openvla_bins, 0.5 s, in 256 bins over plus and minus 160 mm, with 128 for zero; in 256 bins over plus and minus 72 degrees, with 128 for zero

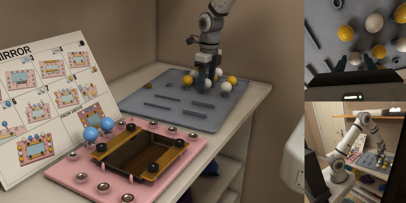R 201 -68 1192, 0 91 41, 65 -32 69, 54. Base. Camera 475, 0 -91 -41

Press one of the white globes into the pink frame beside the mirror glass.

128 129 128 128 128 128 32 128 128 128
